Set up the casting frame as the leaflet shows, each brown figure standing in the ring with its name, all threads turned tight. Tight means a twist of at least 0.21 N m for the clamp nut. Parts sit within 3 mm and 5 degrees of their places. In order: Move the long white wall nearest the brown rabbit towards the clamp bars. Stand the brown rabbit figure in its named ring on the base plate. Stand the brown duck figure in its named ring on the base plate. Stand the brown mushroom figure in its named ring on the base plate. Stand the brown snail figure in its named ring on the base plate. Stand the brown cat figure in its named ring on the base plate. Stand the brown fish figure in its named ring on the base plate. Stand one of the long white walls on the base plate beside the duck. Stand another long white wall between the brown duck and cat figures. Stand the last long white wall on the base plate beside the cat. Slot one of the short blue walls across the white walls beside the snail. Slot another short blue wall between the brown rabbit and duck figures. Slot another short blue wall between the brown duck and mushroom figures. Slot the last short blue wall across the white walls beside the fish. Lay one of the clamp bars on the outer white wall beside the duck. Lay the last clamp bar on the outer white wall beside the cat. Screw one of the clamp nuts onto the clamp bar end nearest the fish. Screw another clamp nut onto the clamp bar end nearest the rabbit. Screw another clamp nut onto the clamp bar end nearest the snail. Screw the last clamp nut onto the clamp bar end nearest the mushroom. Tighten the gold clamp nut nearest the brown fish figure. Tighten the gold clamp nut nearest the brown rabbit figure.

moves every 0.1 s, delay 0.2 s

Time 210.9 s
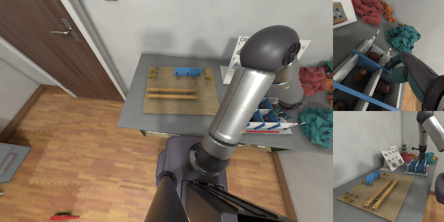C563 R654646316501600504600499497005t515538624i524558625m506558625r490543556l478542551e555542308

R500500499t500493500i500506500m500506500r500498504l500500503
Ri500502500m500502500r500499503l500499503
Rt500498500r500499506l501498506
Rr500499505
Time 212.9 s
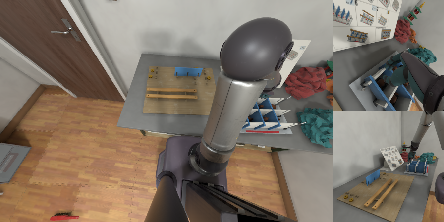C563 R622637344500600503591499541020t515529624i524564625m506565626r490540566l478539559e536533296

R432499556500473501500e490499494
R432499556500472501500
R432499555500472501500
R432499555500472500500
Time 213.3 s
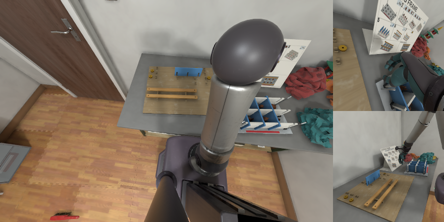C563 R601636362499600501575500566020t515529624i524564625m506565626r490540566l478539559e531532293

R432500555500473500500
R432499555500473500500
R432499555500473500500
R433499554500473500500
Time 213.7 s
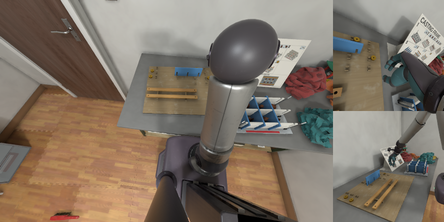C563 R583636378499600500555500584020t515529624i524564625m506565626r490540566l478539559e530533294

R434500554500473500500
R440501549501476500500
R448503542501479500500
R461506531501485500500
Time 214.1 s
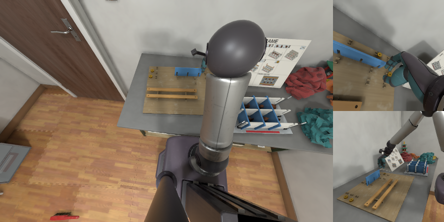C563 R559637398500600499524501597020t515529624i524564625m506565626r490540566l478539559e531536300

R476509519501490501500
R487509510
R495506504
R498503501500499500500
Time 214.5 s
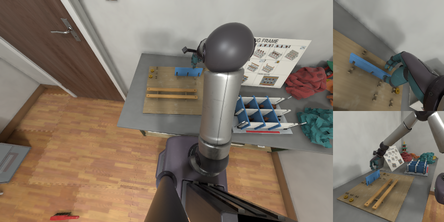C563 R547639408500600499508501600020t515529624i524564625m506565626r490540566l478539559e531540306

R500501500
hold
hold
hold
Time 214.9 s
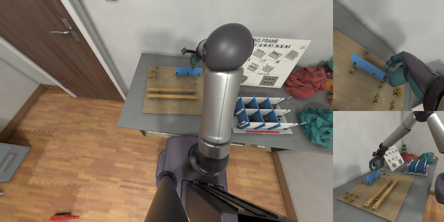C563 R546640409500600499507501600020t515529624i524564625m506565626r490540566l478539559e532541308

hold
hold
R502499499
hold
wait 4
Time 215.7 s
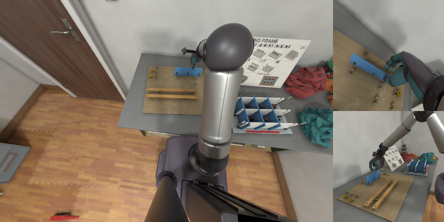C563 R546640409500600499507501600020t515529624i524564625m506565626r490540566l478539559e532541308

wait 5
R500502498
R501506498
R501514498501500500500
R501520499
R501520499
R501516499
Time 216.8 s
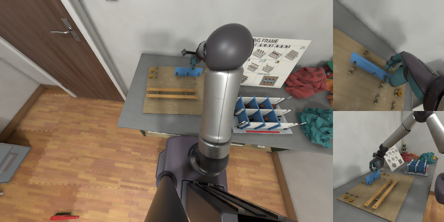C563 R546643409500600500507500600020t515529624i524564625m506565626r490540566l478539559e533541309

hold
hold
hold
Rt500505500i500496500m500494500
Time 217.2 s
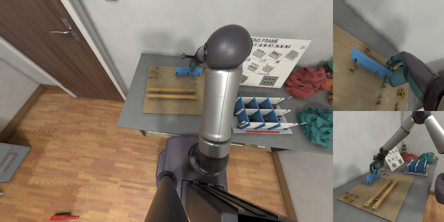C563 R546648409500600500507500600020t515529624i524564625m506565626r490540566l478539559e534543311

hold
Ri500496500m500494500
Rt500504500i500496500m500494499
Rt500504500i500496500m500494500
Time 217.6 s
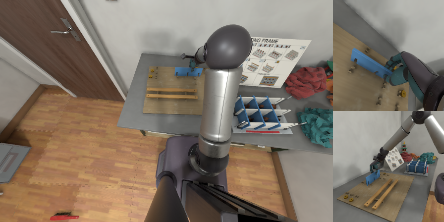C563 R546648409500600500507500600012t515533624i524561625m506560626r490540566l478539559e534543311

Rt500504500i500495500m500495500
Rt500499500i500495500m500500499
Ri500495500m500501499
Rt500502499i500498500m500498499
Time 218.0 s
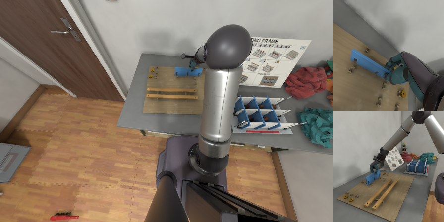C563 R546648409500600500507500600006t515535625i524556625m507555626r490540566l478539559e534543311

Rt501511497i499498499m499494499r500500499
Rt502518495i498496498m499491497r500500497l501500497
Rt502521492i498493496m499490495
Rt502520493i498492496r500500497
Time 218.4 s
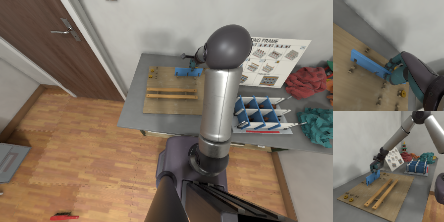C563 R546648409500600500507500600004t515535624i524555626m506554626r490540566l478539559e534543311

Ri498491496r500500497l501501498
Rl501501498
Ri498491497m499490495r500500497l500500498
Rt501518493r500500497l500500498
hold
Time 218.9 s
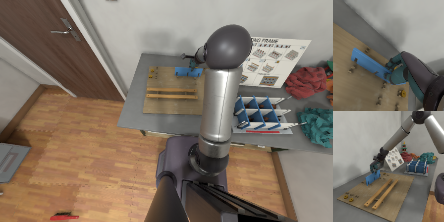C563 R546648409500600500507500600003t515537624i524555625m506554625r490540561l479540555e534543311

Rr500501497l500501498
hold
hold
R501493499m499489495r499501499l500501499
R502484498
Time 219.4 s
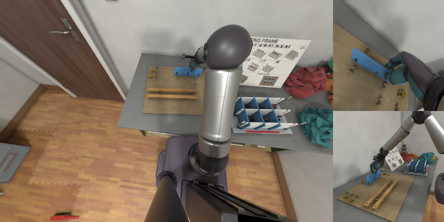C563 R546648409500600500507500600003t515537624i524555625m506554626r491541557l479541552e534543311

R505467496500501500500e492489485
R511450492500503501500r500501499e490484476
R523438483500508501500e491479466
R538434473500513500500
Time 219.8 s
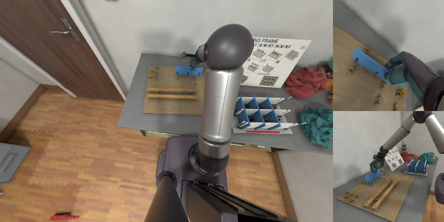C563 R547644408500600500507500600003t515537624i524555625m505554626r490542557l478542551e533542309

R554442462500518500500
R565454454500522500500
R572471449500524500500
R575485446499525500500
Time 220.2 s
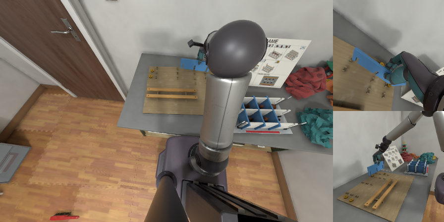C563 R556625402500600501518499598003t515537624i524555625m505554626r490542556l478542551e531535298

R576495445499526500500
R577499445499526500500
R577500445500526500500
R577499445500526500500t500518493m500490494r500501500
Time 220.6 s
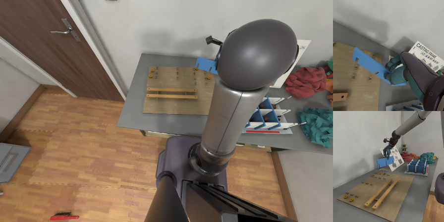C563 R579618386500600500543500590003t515537624i524555625m505554626r490542556l478542551e532530288

R577500445500526500500e505500502
R577500446500526500500
R576500446499526500500
R576499446499526500500
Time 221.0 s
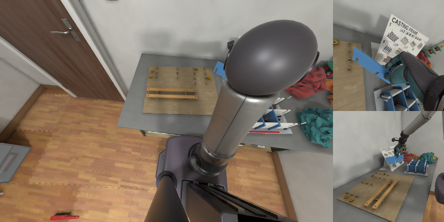C563 R602618369500600500567500574003t515537624i523555625m505554625r490543556l478542551e534529285

R576499445500526500500
R576499445500526499500
R576500445500526499500
R576499445500526499500
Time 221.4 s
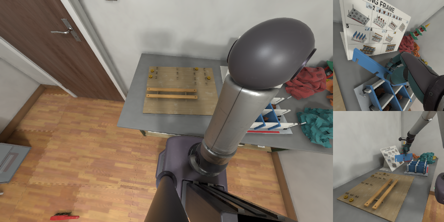C563 R626618352499600500585501553003t515537624i523555625m505554625r490543556l478542551e538530289

R575499445500526500500
R575499446500525500500
R571499449500524500500
R564501453500522499500
